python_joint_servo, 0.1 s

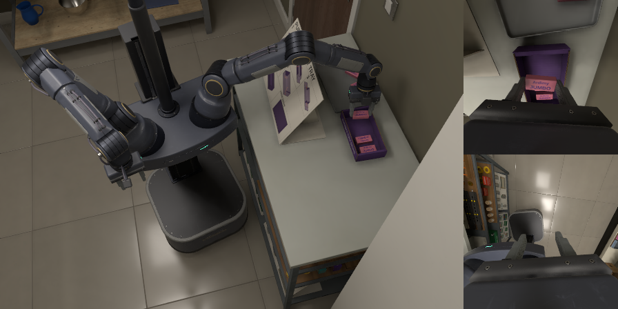R joints -9 -5 2 117 -20 73 18, 317 -226 283, 0 0 -100, 0 -100 0, 60. L joints 43 40 -37 68 32 62 72, 329 673 92, 19 -8 -98, 42 91 0, 61. Torso joints 580. Base. Camera 1081 -146 1545, -48 17 -86, 43 90 -6
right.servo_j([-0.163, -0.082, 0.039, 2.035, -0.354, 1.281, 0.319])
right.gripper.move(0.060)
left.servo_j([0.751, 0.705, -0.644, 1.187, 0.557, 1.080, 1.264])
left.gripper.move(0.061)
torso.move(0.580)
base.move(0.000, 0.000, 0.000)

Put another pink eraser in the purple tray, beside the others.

left.servo_j([0.702, 0.746, -0.657, 1.191, 0.592, 1.014, 1.411])
left.gripper.move(0.050)
